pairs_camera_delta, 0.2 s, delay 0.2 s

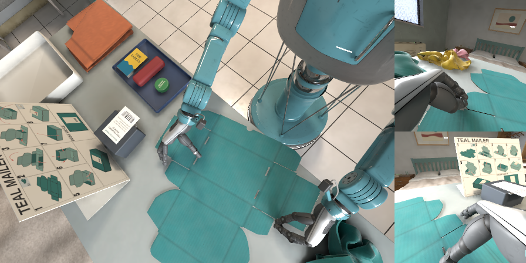R -53 88 659, 25 84 48, -97 20 15, 96, tips 15 -12 123, 21 106 124, 5 108 125. L 232 264 561, -68 17 71, 6 -95 30, 0, tips 14 -41 124, 22 -51 125, 4 -49 125. Base. Camera 1463, -15 -30 -94

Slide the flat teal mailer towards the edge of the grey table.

R: position x=+24 y=-25 z=+8 rotation rx=+0.3 ry=+0.3 rz=-0.2 thumb thumb_x=+0 thumb_y=+0 thumb_z=+0 index index_x=+0 index_y=+0 index_z=+0 middle middle_x=-2 middle_y=-3 middle_z=+1 | L: position x=+2 y=-22 z=+10 rotation rx=+0.2 ry=+0.2 rz=+0.0 thumb thumb_x=+0 thumb_y=-2 thumb_z=-1 index index_x=-1 index_y=+2 index_z=+0 middle middle_x=+0 middle_y=+0 middle_z=+0 | base forward=+0 left=+0 turn_left=+0.0
